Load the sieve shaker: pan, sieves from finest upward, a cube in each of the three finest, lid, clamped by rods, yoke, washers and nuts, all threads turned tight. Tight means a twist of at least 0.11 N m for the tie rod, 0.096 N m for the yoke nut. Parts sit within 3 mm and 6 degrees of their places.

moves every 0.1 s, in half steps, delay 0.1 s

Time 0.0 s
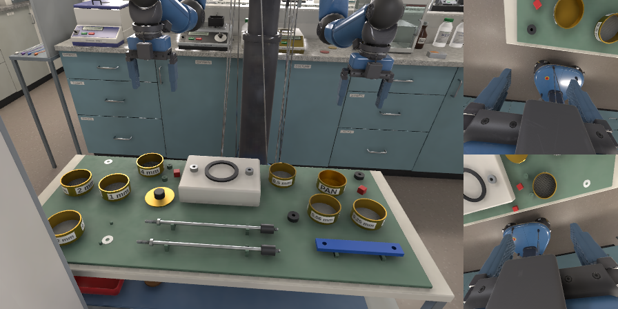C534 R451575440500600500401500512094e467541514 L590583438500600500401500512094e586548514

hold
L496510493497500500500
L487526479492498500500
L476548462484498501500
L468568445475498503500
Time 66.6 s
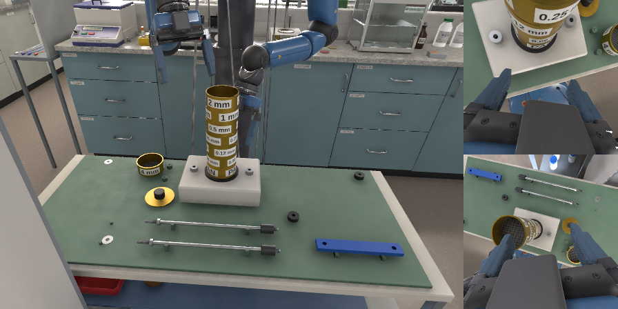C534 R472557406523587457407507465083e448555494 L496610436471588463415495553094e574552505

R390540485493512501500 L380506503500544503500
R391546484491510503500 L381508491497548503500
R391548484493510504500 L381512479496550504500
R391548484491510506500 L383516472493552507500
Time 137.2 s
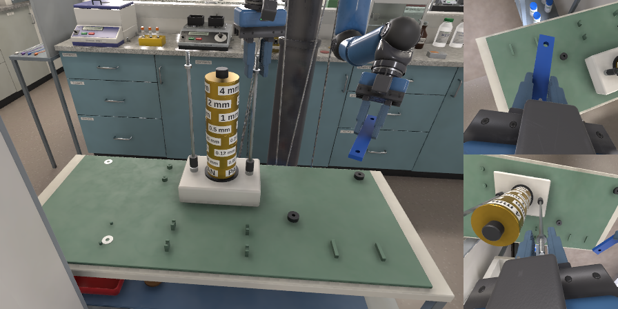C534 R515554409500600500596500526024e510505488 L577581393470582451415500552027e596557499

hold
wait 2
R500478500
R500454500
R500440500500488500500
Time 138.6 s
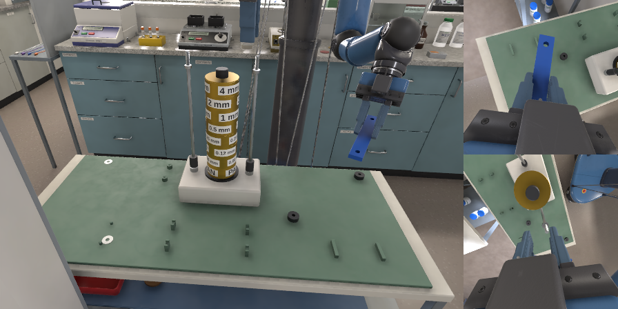C534 R509534407502600506504494600030e506489482 L577581393470582451415500552027e596557499

R472492500499392493500
R472494500499392493500
R470498501499392496500
R470500501499392496500
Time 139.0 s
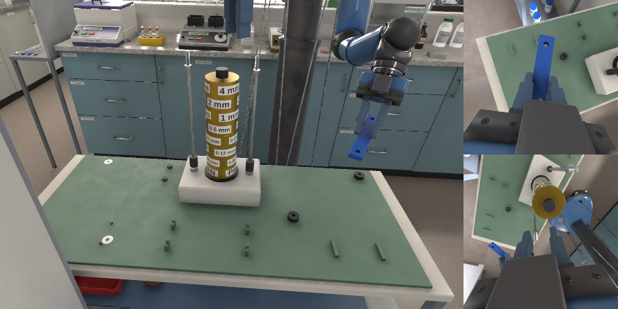C534 R503532407501600507430496571030e503487482 L577581393470582451415500552027e596557499

R470498501499392496500
R469498500499392493500
R469500503500392494500
R469498503500392494500
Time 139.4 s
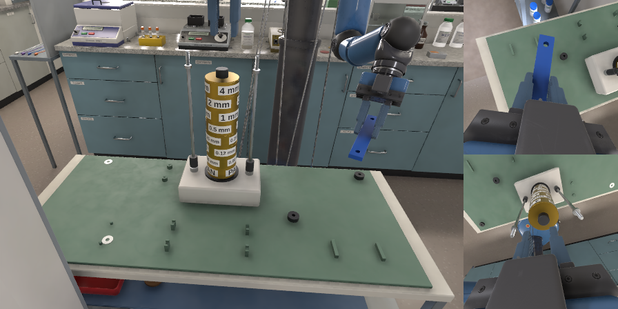C534 R496532407500600507400500498030e500487482 L577581393470582451415500552027e596557499

R470500501500392494500
R470500501500392494500
R470500501501392496500
R470502504501392496500
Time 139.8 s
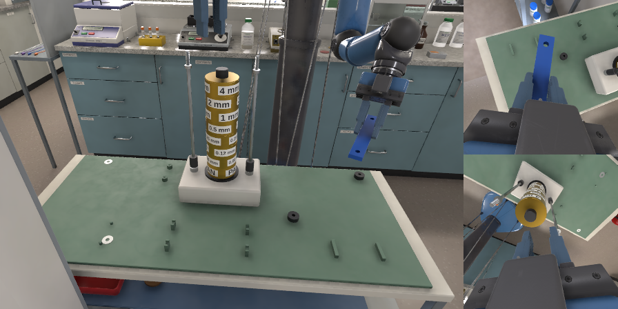C534 R489533407499600507434504425030e497486482 L577581393470582451415500552027e596557499

R470504504501392496500
R472506505500392494500
R475508505501392493500
R476514507500392494500
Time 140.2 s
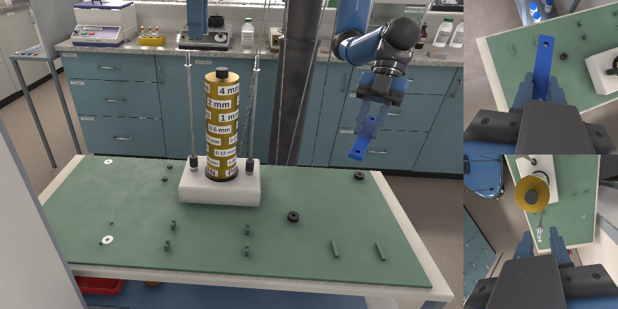C534 R483534408498600506509506401030e494489483 L577581393470582451415500552027e596557499

R479516507497392494500
R482522510497394494500
R483524511494398494500
R487522510494418494500
